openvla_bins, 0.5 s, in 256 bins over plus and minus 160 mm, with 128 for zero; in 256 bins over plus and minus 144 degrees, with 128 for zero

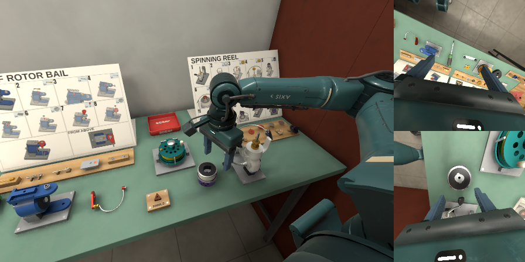R 58 78 486, 0 79 62, -62 -49 62, 69. L -489 43 89, 0 79 62, -88 30 -38, 110. Base. Head -29 38. Camera 443, 0 -79 -62

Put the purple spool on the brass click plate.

116 137 128 128 128 128 161 128 128 128 128 128 128 255 128 128 128 128 128
